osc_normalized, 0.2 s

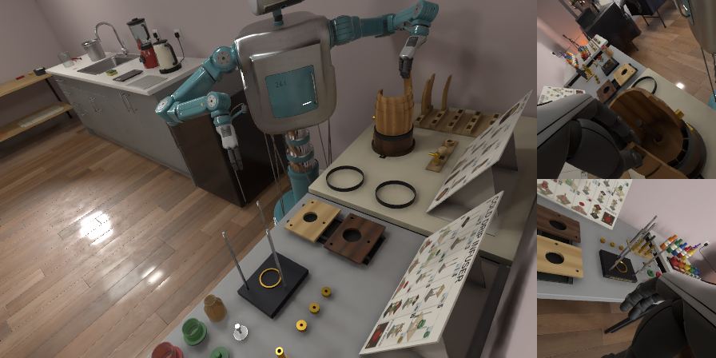R 412 -271 962, 0 0 -100, 100 0 0, 59, tips 15 10 124, 24 84 125, 6 84 125. L 211 447 1042, -3 4 -100, -66 75 5, 2, tips 15 -38 124, 24 -55 125, 6 -56 125. Base. Camera 1385 -138 1575, -80 -3 -60, 11 97 -21

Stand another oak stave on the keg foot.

[0.000, 0.000, 0.000, 0.000, 0.000, 0.000, -0.25, 0.000, 0.000, 0.000, 0.000, 0.000, 0.000, 0.000, 0.000, 0.000, 0.045, -0.109, -0.004, 0.002, 0.007, -0.175, 1.00, 0.000, 0.000, 0.000, 0.000, 0.000, 0.000, 0.000, 0.000, 0.000, 0.000, 0.000, 0.000]
